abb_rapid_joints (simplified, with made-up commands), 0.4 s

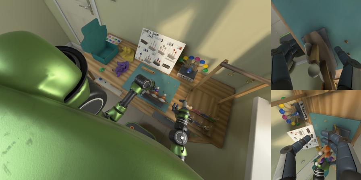R joints -29 -37 132 -86 -22 -80, 426 -98 960, 77 27 -57, -62 13 -77, 27, tips 0 -23 145, 12 21 146, -12 22 147. L joints -9 -11 122 14 -73 160, 438 141 851, 0 0 -100, 87 -49 0, 104, tips 0 61 146, 12 -60 147, -12 -60 146. Torso joints 621. Base. Camera 83 34 1605, 37 24 -90, 55 -84 0
T_ROB_R: MoveAbsJ [-28.9,-37.3,132.4,-86.2,-21.5,-79.8], v10, fine, tool0;
T_ROB_R: g_MoveTo 27.2;
T_ROB_R: Set_thumb [0.0,-22.9,145.2];
T_ROB_R: Set_index [11.5,21.2,146.3];
T_ROB_R: Set_middle [-11.5,21.7,146.6];
T_ROB_L: MoveAbsJ [-8.7,-11.1,122.1,13.7,-73.0,159.6], v10, fine, tool0;
T_ROB_L: g_MoveTo 104.5;
T_ROB_L: Set_thumb [0.0,61.3,145.8];
T_ROB_L: Set_index [11.5,-60.4,146.5];
T_ROB_L: Set_middle [-11.5,-60.2,146.5];
Set_torso [620.6];
Set_base [0.0,0.0,0.0];

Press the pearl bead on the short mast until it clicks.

T_ROB_R: MoveAbsJ [-28.9,-37.3,132.4,-86.2,-21.5,-79.9], v10, fine, tool0;
T_ROB_R: Set_index [11.5,21.3,146.3];
T_ROB_R: Set_middle [-11.5,21.8,146.5];
T_ROB_L: MoveAbsJ [-8.5,-12.8,118.6,14.3,-68.1,158.1], v80, fine, tool0;
T_ROB_L: g_MoveTo 104.8;
T_ROB_L: Set_thumb [0.0,61.5,145.7];
T_ROB_L: Set_index [11.5,-60.1,147.1];
T_ROB_L: Set_middle [-11.5,-60.8,147.1];
Set_base [0.1,0.0,0.0];
